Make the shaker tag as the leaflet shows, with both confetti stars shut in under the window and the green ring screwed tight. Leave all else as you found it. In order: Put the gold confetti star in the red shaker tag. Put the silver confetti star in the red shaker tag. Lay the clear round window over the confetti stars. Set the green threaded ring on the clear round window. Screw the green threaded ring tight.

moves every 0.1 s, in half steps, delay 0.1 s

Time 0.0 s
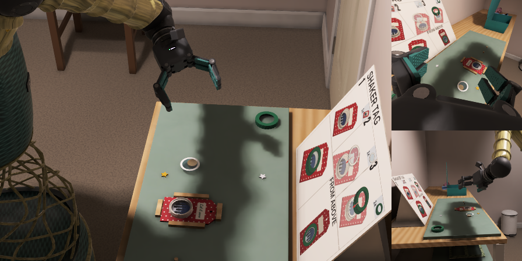C540 R493723542541543419409522466112e417631503

hold
B500500494
B500500480
B500500463
R498500496 B500500449
R498500496 B500500441
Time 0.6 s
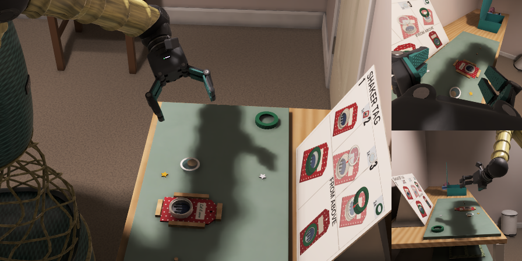C540 R484724521530543415405522478112e406631494

B500500442
R498498501 B500500449
B500500462
B500500481
R502500504
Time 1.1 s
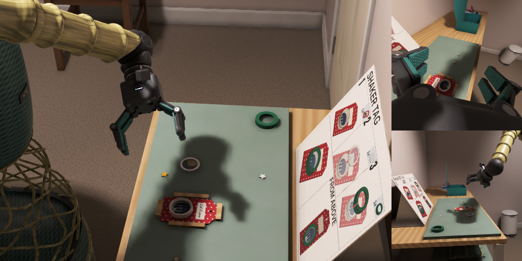C540 R470723500518543412403523491112e387631483

R503500505
hold
hold
R502518521502488504460
R506538542503474510460
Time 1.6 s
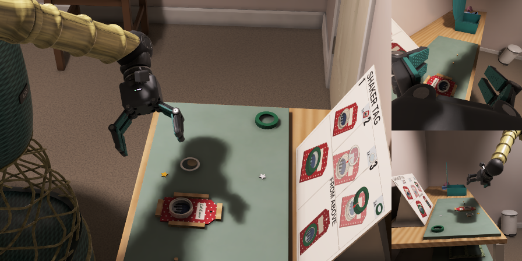C540 R471726504523544413403520485104e388631483

R511550555506456515460e511514487
R512556561509442520460e499522464
R510560558510434524473e490530451
R511562555510432524500e484536440
R513568550510432524500e484546431
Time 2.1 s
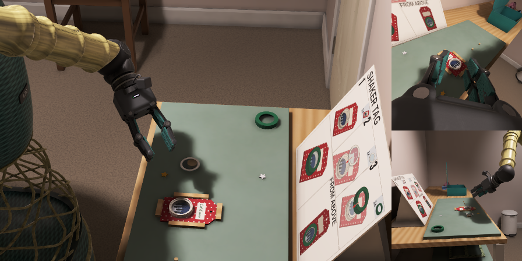C540 R474741518552556435420505441044e389637475

R510572540509436522500e485552429
R507568526508446516500e487552432
R503556510507462512500e488546443
R501532502504480507500
hold
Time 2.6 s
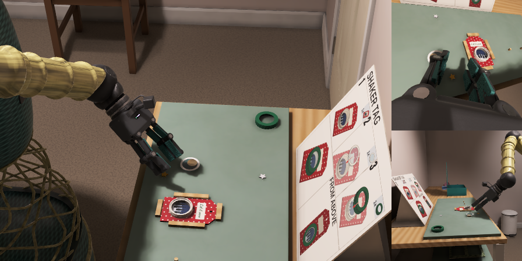C540 R476757524564567463450500413044e387648461

hold
hold
R500502500500500500480
R500506500
R503508501
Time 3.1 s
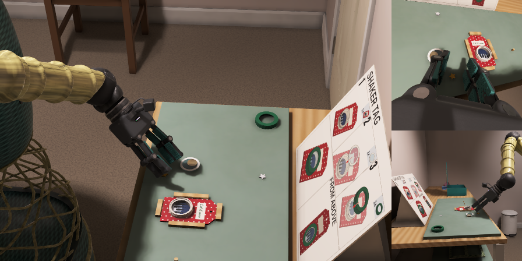C540 R476757524564567463451500413024e387649461

R503510501
R502510499
R502510499
R502510499
R502510499
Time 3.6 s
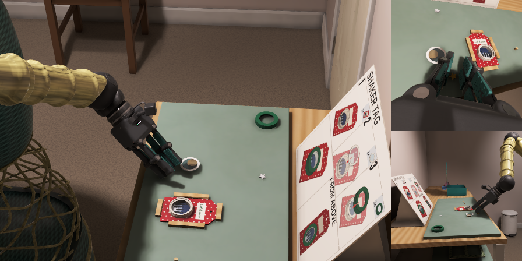C540 R476760523564567463451500413024e389650461

R502510499
R500510500501500502500
R500500500500500500500
hold
hold
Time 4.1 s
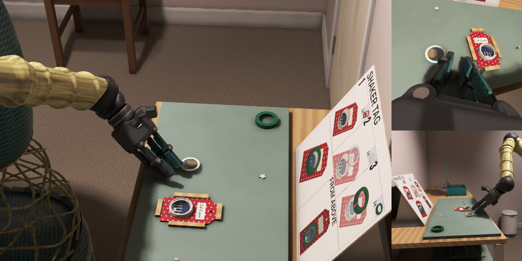C540 R477761523564567463451500413024e390650461

hold
hold
hold
R500500500500500500484
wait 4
R502482499
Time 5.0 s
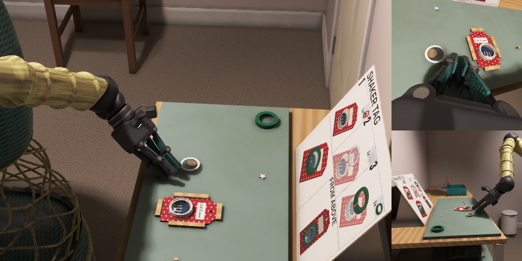C540 R477762523564567463451500413009e390650461

R503456494500496500500
R514450466500490500500e429502460
R530462425502486499500e414532432
R542484401502484499500e415550421
R543496398499482498500e426558428
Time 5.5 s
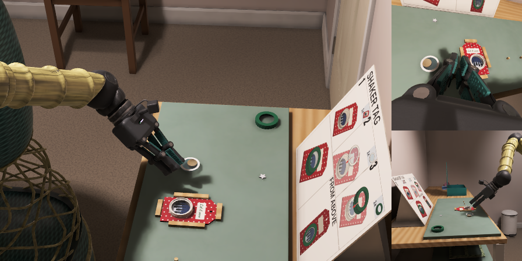C540 R482752512567568469458501409009e372655449

R535510416498484496500e445556443
R525522439498488496500e470544461
R514520467e489528479
R506508490
R500500500
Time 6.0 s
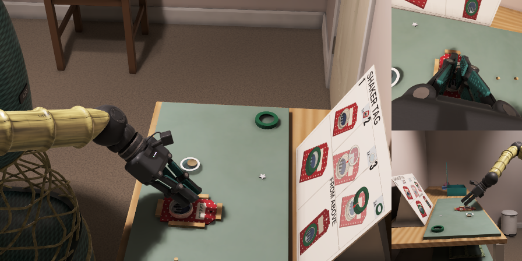C540 R489756495571567476468500405009e365664440

hold
hold
R500506500
R500512500
R499512498
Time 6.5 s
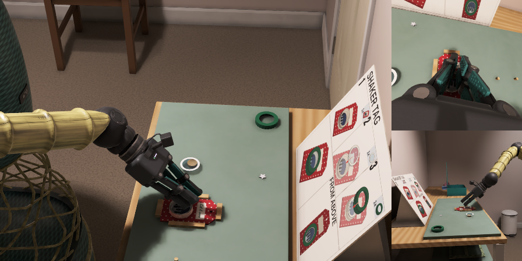C540 R489756494571566476467500405009e365665440

hold
hold
hold
R501500502
R501500502500500500535
hold
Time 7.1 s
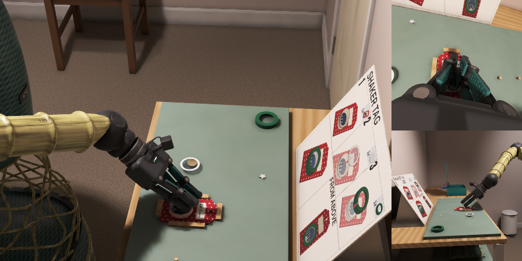C540 R489758494571566476467500405009e365665439

hold
hold
hold
hold
R501496502500498500500
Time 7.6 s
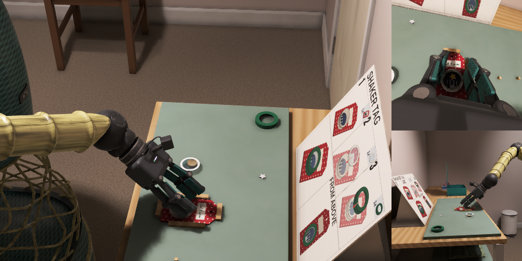C540 R489757494571566476468500405044e365665439

R510478506500496500500
R525464516500492500500
R552468534499484498500e532480522
R579482547499478498500e557486526
R592496553501472497500
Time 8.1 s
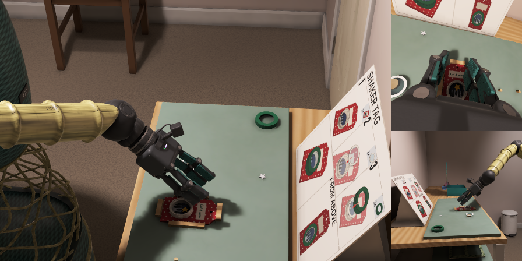C540 R503751503574566486481500402044e372660444

R591498556500470496500
R589498557500470496500
R591502556500468496500e571500532
R589508553500470496500e571506532
R579516547501474497500e568512530
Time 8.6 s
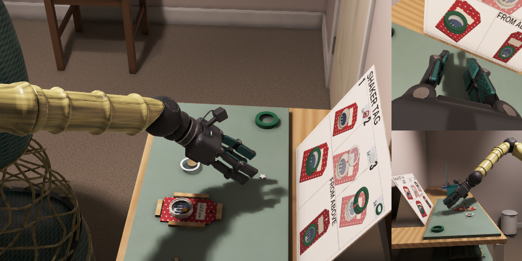C540 R527752518577564506509500400044e392658455

R554526535501482497500
R527532517501488497500
R507520505
R501506502
hold
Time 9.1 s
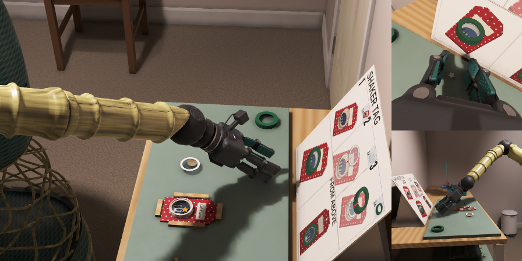C540 R533757522577563512516500401044e400663457

hold
R500502500500500500480
R501504502
R503508505
R504510507
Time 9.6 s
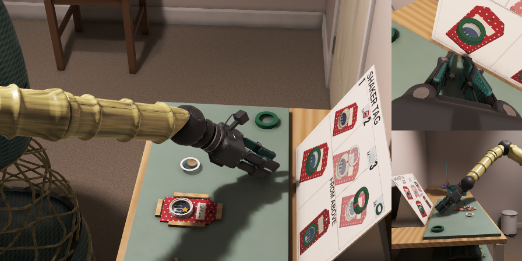C540 R533759522577563513516500401024e401664457

R505510504
R503508501
R503508501
R503510501
R503512501
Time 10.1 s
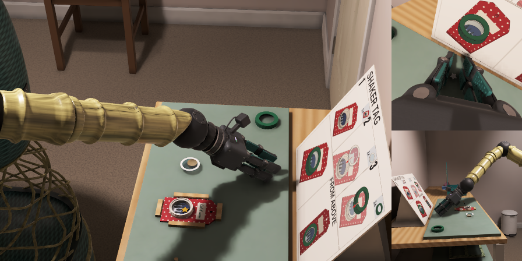C540 R534761522577563513516500401024e402666456

R500500500
R501500502
hold
hold
hold
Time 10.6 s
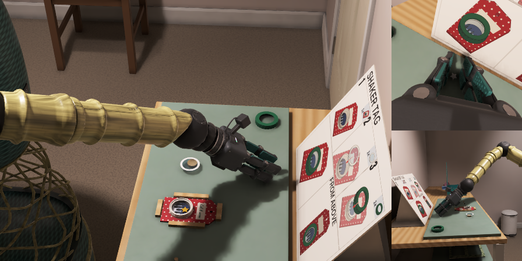C540 R534761523577563512516500401025e403666457

hold
R500500500500500500483
hold
R499500503
hold
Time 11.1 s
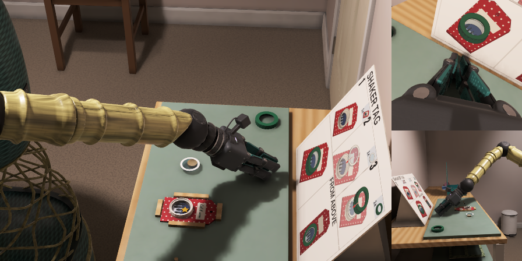C540 R534761523577563512516500401009e403666457

hold
R497480499500502500500
R491454496500506500500
R463448481501512502500
R428462463499520503500
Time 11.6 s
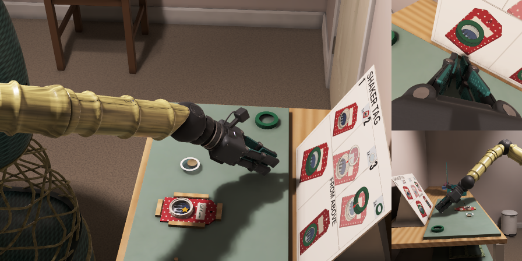C540 R530754521577563509511500401009e397660457

R408480449499526503500e421494458
R399494447500528504500
R399500447500530504500
R398500448499530503500e424508463
R400504449499530503500e423512462
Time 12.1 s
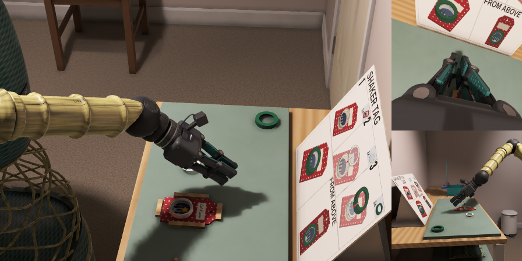C540 R501751504575565487482501402009e375660446

R402508448500528504500e426514467
R422514460500522504500e444516475
R447522472499516503500e470516482
R474522484499510503500e491510491
hold
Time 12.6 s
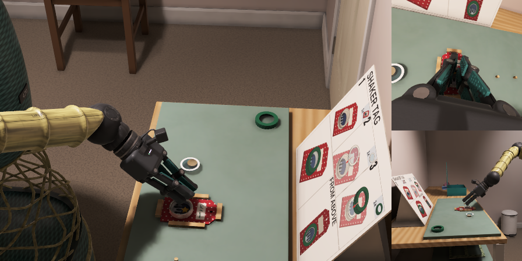C540 R486755496571566476468501405009e362665438

R498502501
hold
hold
R500506500
R499514498
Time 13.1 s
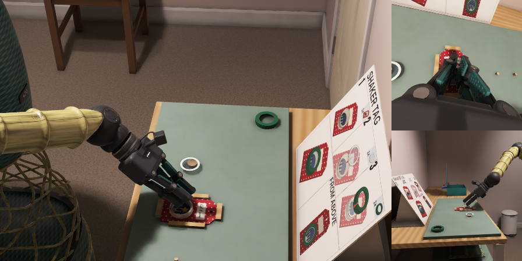C540 R485756496571567476468500405009e362665439

R499518498
R500518500
R499512503
hold
R500500500
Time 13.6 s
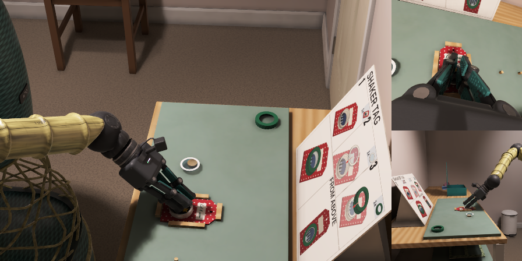C540 R485760495571567476468500405009e364667438

hold
R500500500500500500505
hold
R499498503
R499484507499500503500
R499464514500500504500e492470515
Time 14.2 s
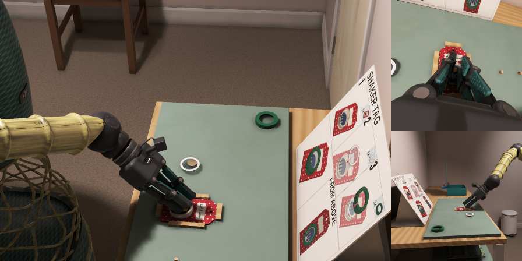C540 R485758496570567476468500405014e364665439

R495460534506502515500e505454531
R493470556512506532500e529458537
R493480572516508543500e551482527
R492490579520508551500e568512514
R490494580523508556500e581518516
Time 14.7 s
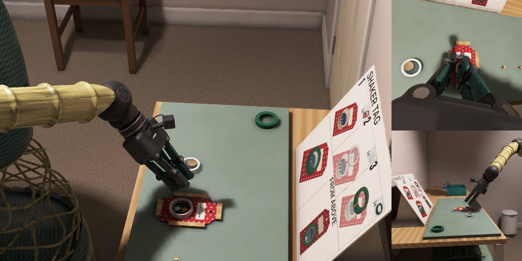C540 R483751509550584480463500407014e373659446

R490502584524508558500e584494539
R490508589525508557500e586484552
R494520569522506545500
R496532540517504532500
R499524516511502517500
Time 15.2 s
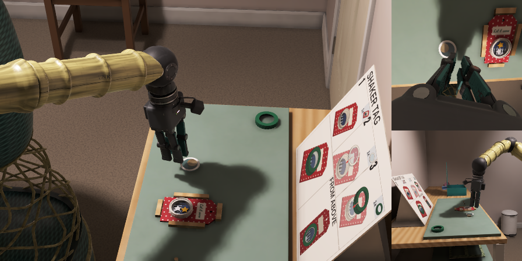C540 R481755530503600498456499410014e393659455

R498508505
hold
hold
R515508503500500500540
R530512505500500500540
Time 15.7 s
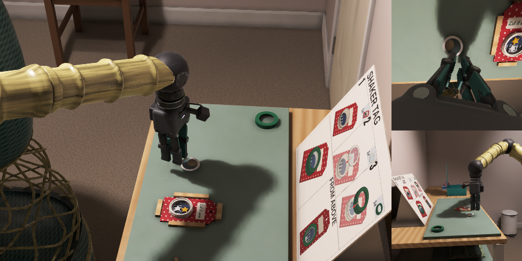C540 R482757531500600500456500410017e395660456

R532516506500500500540
R529516503500500500525
R522520502
R515524503
R508516502
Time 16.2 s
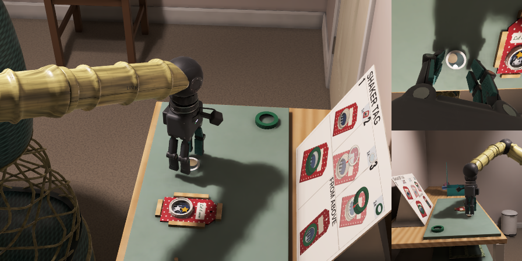C540 R489761532500600500456500410060e402662459

hold
hold
hold
R498500501
hold
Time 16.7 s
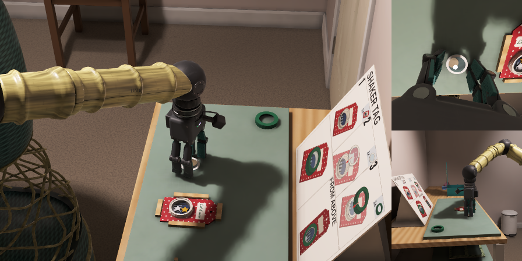C540 R489763532500600500456500410060e402662459

hold
hold
R498500501500500500481
hold
hold
hold
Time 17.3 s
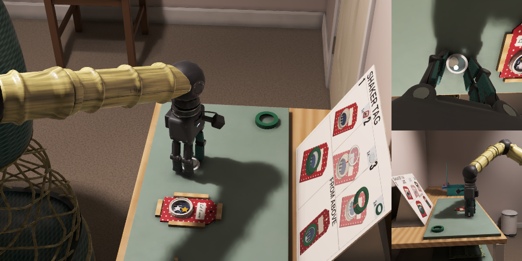C540 R489763532500600500456500410045e402662459

R499488498
R499466494e486496494
R497458472e473498483
R492468438e457506466
R488482413e448518453
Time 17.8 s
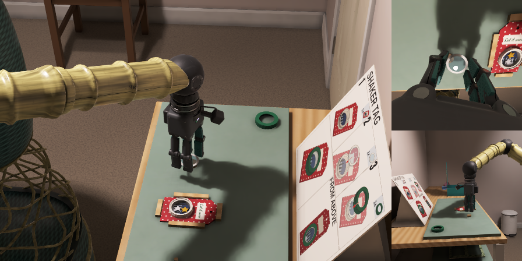C540 R488755525500600500456500410045e396662454

R488494405e447526451
R488500405498502501500e449528455
R488504409e452528460
R489508424e463524468
R493516447
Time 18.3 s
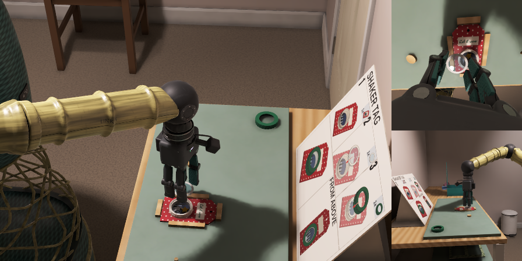C540 R485756498500600501456501410045e382670442

R497516472
R499508489
hold
hold
hold
hold
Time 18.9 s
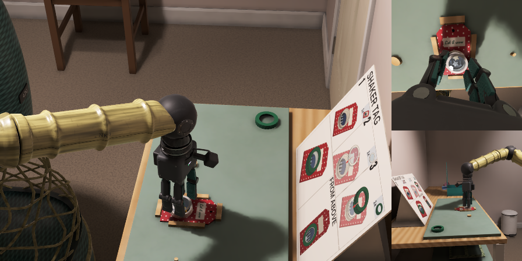C540 R485757496500600500456500410045e381671441

hold
R501498502
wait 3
R498504505
R498510508
R498514505
R497512504
hold
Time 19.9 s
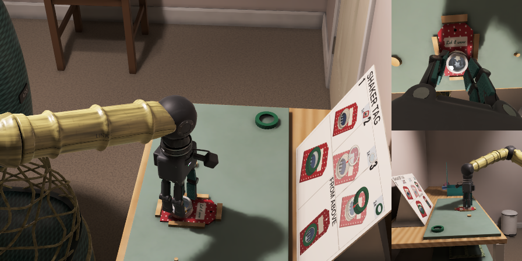C540 R484760497500600500456500410045e382672441

hold
R501500502
hold
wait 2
R498498501
hold
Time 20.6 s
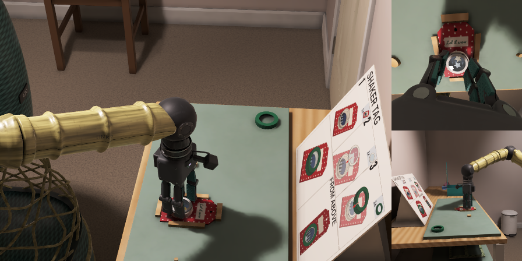C540 R484760497500600500456500410045e382672441

hold
R500500500
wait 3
R501500502500500500529
hold
hold
R498498501
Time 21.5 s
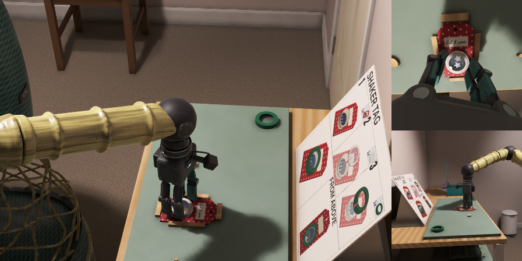C540 R484761497500600500456500410071e382672441

R498498501
hold
R504490507
R512472519
R528466540
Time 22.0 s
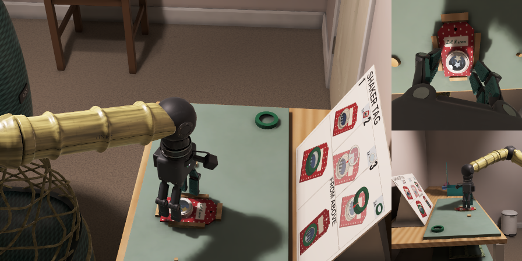C540 R485759498500600500456500410074e383670442

R548478565e560476545
R562492583e579480555
R565498588500498500500e583480563
R566498590e582482565
R565498588e578488567
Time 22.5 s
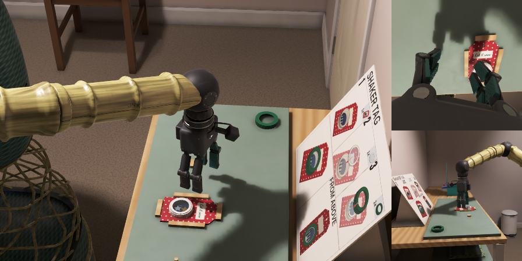C540 R499755518499600500456499410074e403664458

R565500588e575492569
R566500590e573498570
R566498590e571502571
R565500588e569504574
R565500588501498497500e565506576
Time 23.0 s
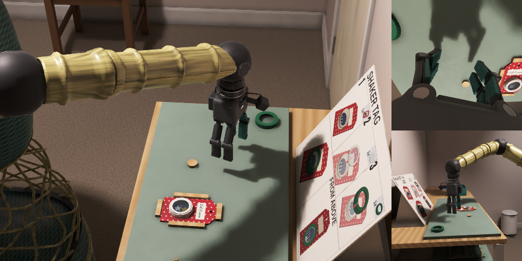C540 R518755545499600500456500410074e423663479

R566500587e564510577
R565500588e563516580
R564502586e558520580
R554506571e548518570
R539512552e535518549
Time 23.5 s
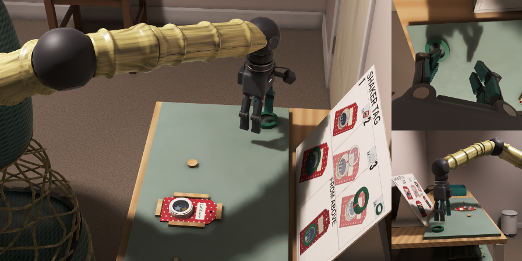C540 R535756569499600500457500410074e440668500

R523514531e522514529
R510508511e509508509
hold
hold
hold
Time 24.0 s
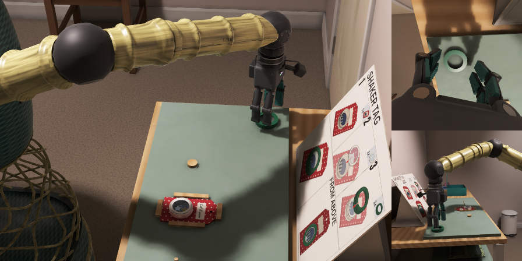C540 R538757573500600500457500410074e443670504

R500514504
R499526507
R500530504
R501524502
R498514501
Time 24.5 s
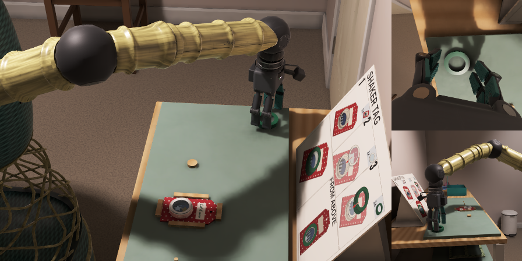C540 R538763574500600500457500410074e444672505

hold
hold
hold
R500500500498500501476
hold
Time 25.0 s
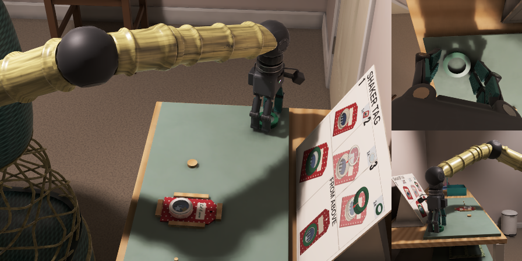C540 R538764574500600500457500410072e444672505

hold
hold
R500496500
R499472498500500500492
R493448490
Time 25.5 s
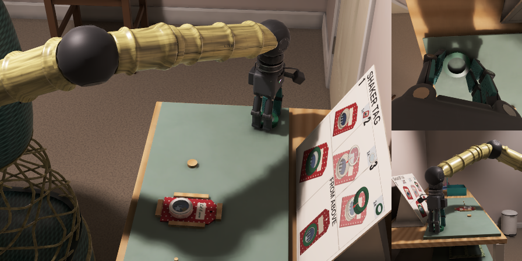C540 R538762573500600500457500410058e444671505

R470446460e463472456
R449462430
R437480411
R433492408501498502500
R433498408e435490412
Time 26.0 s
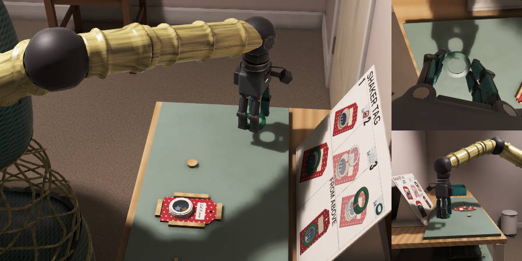C540 R525753555501600500458500409058e429663487

R433502407e432496414
R432502405e429498418
R433498408e427500421
R433500408e424504425
R433502407e420508427
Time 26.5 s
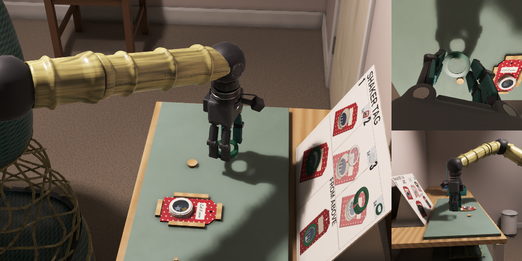C540 R507753529501600500458500409058e409663464

R432500405498498501500e419514428
R433500407
R434502410
R439502415
R451508433
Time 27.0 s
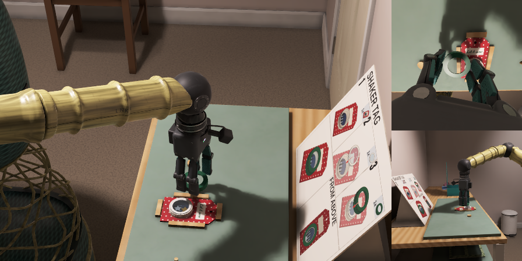C540 R488753501501600500459500409058e386668445

R466514452e460526467
R483510477e482518483
Re495504496
hold
hold
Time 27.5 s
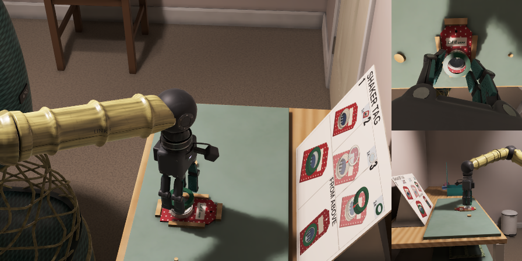C540 R485755497500600499459499409058e381671441

R500512500
R499524498
R498524501
R499516503
R501508502
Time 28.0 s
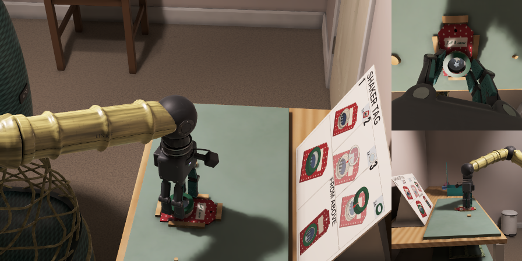C540 R485760496500600499459500409058e382672441

hold
hold
R498498501
hold
hold
R501500502500500500510
